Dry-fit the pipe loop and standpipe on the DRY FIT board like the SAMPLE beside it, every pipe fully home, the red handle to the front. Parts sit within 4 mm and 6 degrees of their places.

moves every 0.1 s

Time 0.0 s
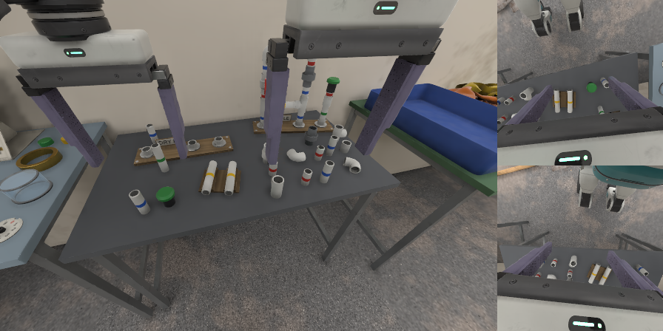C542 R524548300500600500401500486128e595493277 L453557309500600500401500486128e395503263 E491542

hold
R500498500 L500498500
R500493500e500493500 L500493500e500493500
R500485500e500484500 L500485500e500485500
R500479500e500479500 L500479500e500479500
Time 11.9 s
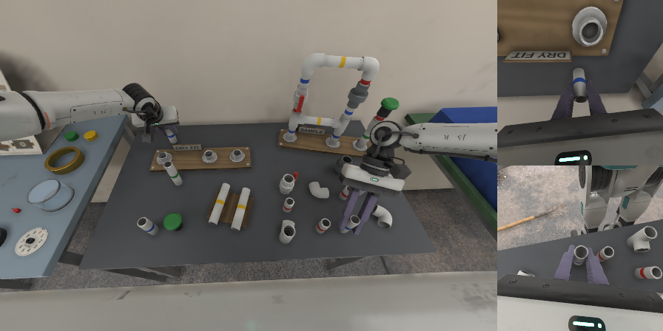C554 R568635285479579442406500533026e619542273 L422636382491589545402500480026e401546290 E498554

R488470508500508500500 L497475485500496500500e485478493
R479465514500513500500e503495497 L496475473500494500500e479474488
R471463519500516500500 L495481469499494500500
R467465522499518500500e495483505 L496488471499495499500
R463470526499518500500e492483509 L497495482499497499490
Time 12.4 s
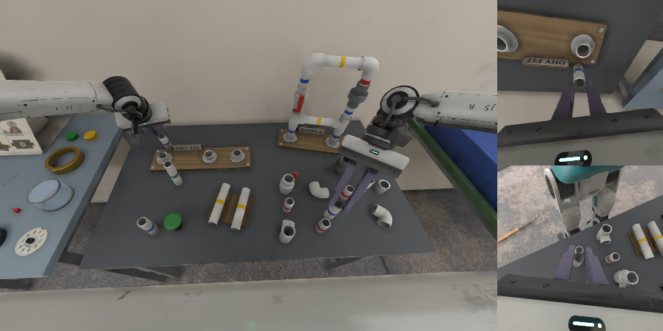C554 R554616295465579450419501558025e620536272 L420625369488589544404501471025e390535283 E498554

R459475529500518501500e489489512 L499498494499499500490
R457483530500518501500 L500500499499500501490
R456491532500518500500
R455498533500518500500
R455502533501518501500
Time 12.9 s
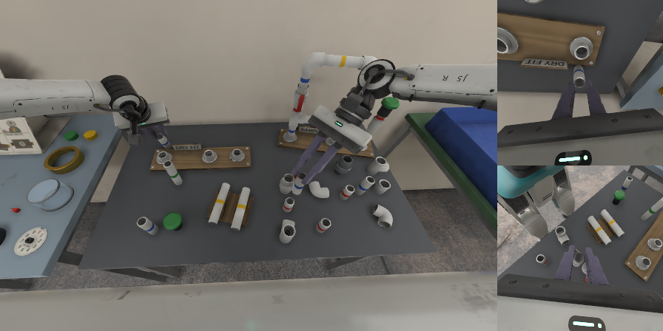C554 R530610312450579464442501582025e611532282 L420625368487589544404500471025e390534282 E498554

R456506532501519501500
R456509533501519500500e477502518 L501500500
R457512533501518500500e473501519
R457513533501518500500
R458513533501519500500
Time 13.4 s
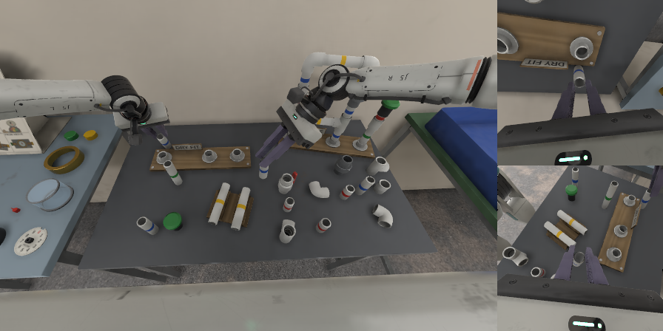C554 R505615331441579483474501597025e597534292 L420625368487589544404500471025e390534283 E498554

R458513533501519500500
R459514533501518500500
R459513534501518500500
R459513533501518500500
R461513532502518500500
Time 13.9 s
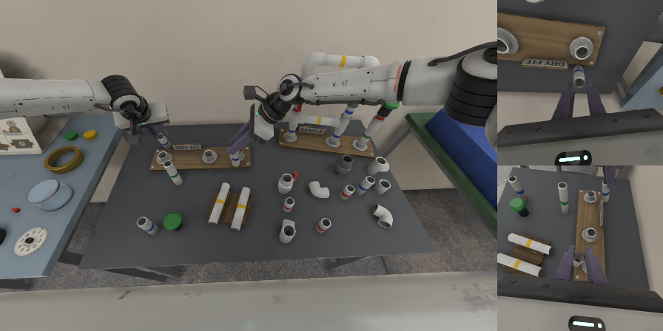C554 R482622349439579504508501600025e578537300 L420625368487589543404500471025e390534283 E498554

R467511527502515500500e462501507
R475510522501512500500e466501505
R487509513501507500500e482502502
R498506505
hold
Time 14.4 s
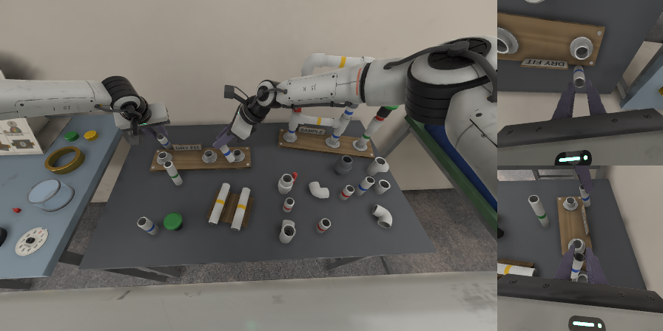C554 R472624356439578514523501597025e564538303 L420626368487589544404500471025e390534283 E498554

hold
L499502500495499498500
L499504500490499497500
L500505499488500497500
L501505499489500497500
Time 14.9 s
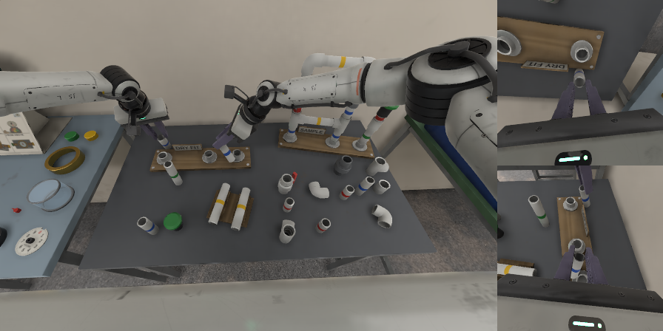C554 R472624356439578514523501597025e564538303 L420627368490595531404500470025e393536285 E498554

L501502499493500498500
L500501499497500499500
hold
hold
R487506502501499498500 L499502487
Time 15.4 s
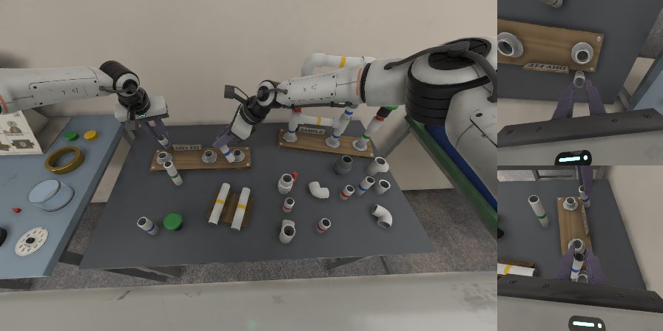C554 R472624357439578514523501597025e564538303 L420627367492596527404500470025e395537286 E498554

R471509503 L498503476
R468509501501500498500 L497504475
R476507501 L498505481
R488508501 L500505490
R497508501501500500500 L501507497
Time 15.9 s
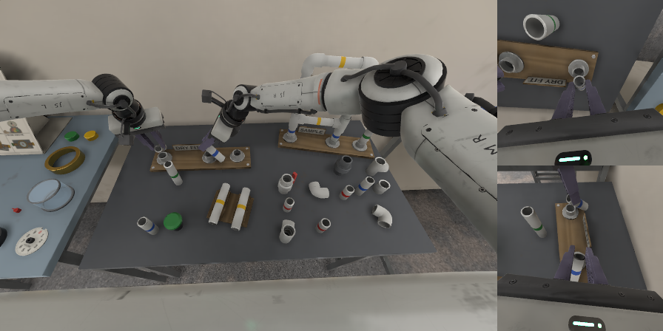C554 R459628358441579514523500597025e550543302 L419629358492596527404500470025e388535281 E498554

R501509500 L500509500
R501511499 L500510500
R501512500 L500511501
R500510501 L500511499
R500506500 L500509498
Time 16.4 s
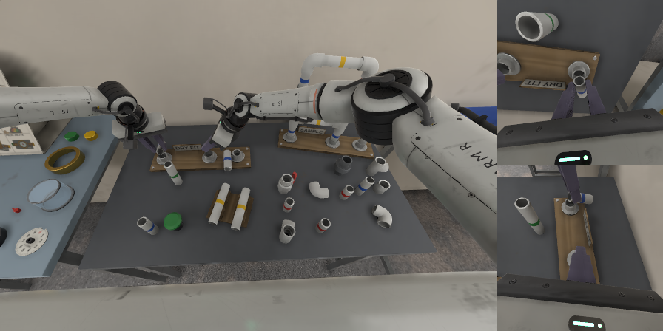C554 R459634357441580515523499597000e549547302 L419633358492596528405500470025e388537282 E498554

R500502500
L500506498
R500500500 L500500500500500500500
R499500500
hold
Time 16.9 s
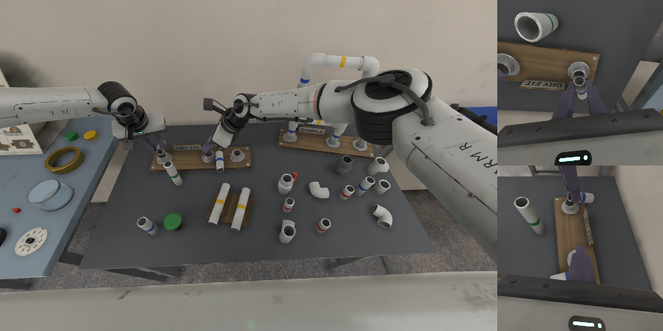C554 R459634357441580515523499597000e549547302 L419633358492596528405500470025e388537281 E498554

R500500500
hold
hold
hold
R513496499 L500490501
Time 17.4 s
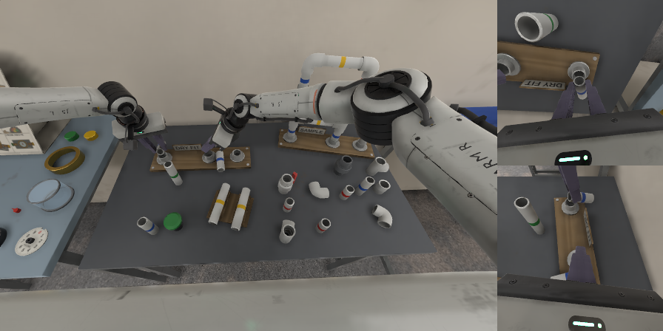C554 R460634357441580515523499597000e549547302 L419633358492596528405500470025e389537282 E498554

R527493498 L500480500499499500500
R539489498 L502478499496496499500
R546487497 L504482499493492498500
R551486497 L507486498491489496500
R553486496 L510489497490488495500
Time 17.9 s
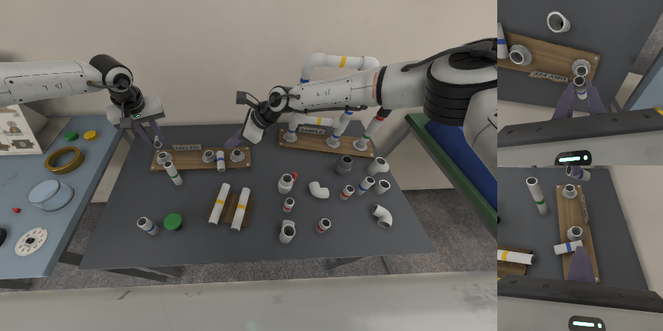C554 R484627355441579515523499597000e570538302 L421623357493599516409500458025e391534283 E498554

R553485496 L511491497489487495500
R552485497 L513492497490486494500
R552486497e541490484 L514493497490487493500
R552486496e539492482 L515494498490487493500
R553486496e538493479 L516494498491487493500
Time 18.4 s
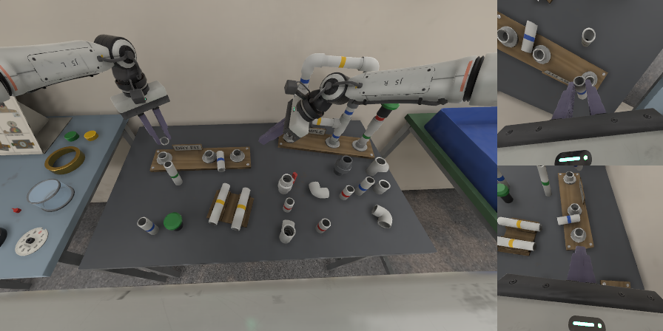C554 R513618353441579515523499597000e595532293 L429619356504600495423500436025e400535290 E498554

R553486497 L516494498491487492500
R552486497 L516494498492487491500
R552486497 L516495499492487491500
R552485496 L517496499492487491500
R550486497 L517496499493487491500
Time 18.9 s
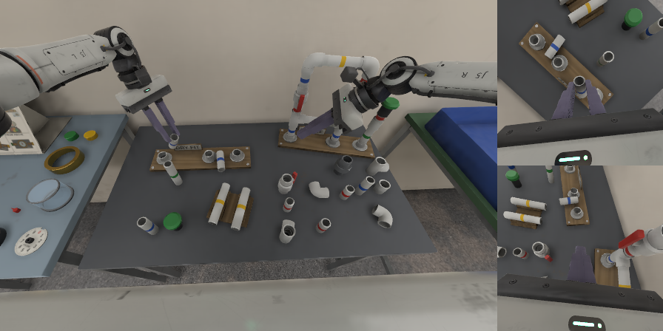C554 R540611351441579515523499597000e613531279 L437616355522596483440500420025e408539293 E498554

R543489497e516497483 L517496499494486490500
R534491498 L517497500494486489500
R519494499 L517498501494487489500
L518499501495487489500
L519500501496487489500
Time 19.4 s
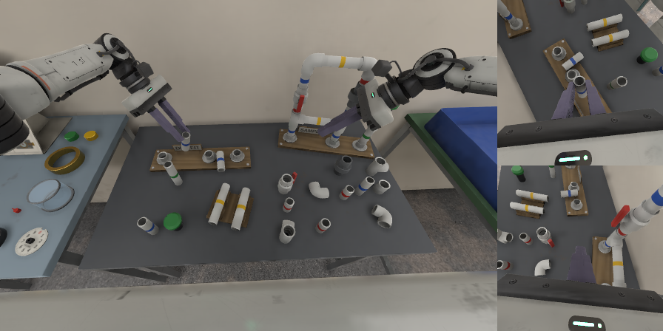C554 R555607350441579515523499597000e619530273 L448615355547586482465500407025e409544294 E498554

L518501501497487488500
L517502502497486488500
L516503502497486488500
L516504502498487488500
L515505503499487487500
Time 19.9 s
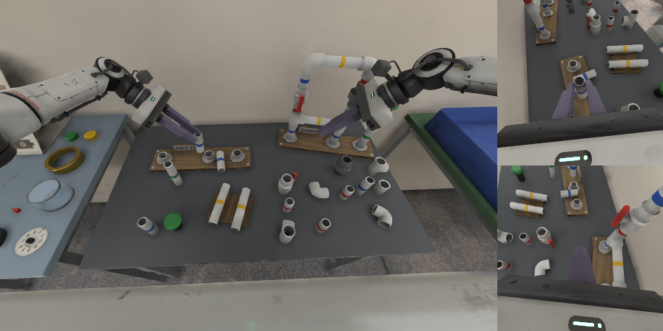C554 R555607350441580515523499597000e619530273 L458616356569572492489500401025e401551289 E498554

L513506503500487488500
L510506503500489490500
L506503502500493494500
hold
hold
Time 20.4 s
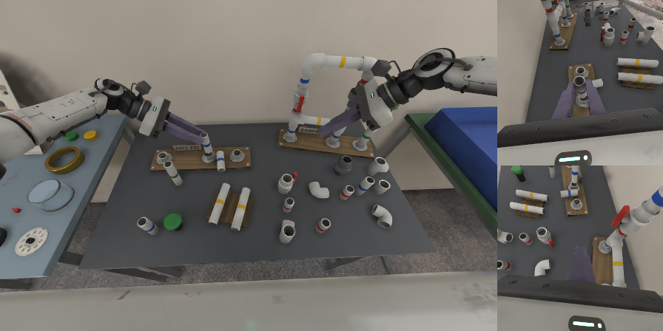C554 R554607350441580515523499597000e619530273 L461618357578563502503500400025e395556284 E498554

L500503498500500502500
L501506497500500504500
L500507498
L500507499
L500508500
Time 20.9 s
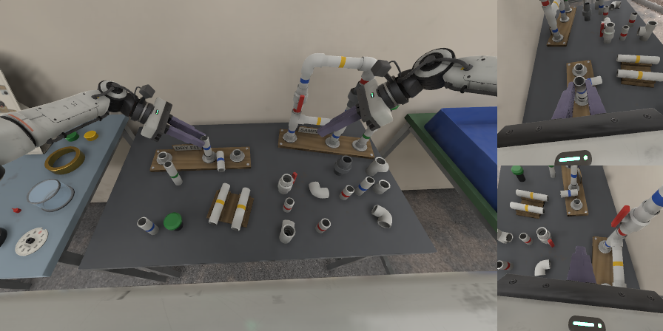C554 R554607350441580515523499597000e619530273 L462621356575566502503500400025e395556284 E498554

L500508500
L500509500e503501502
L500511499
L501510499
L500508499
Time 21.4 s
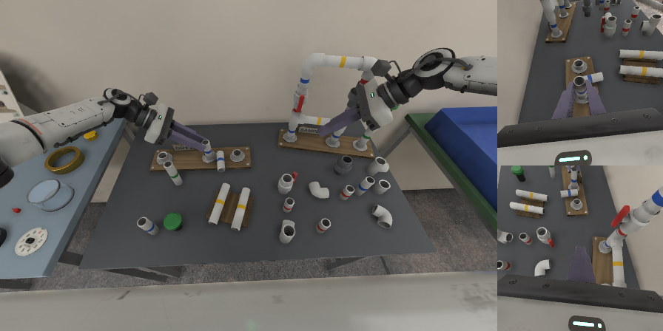C554 R554607350441580515523499597000e619530273 L462626356575566503504500400025e396558284 E498554

L500504499
L500504499
hold
hold
L500504499499500501517
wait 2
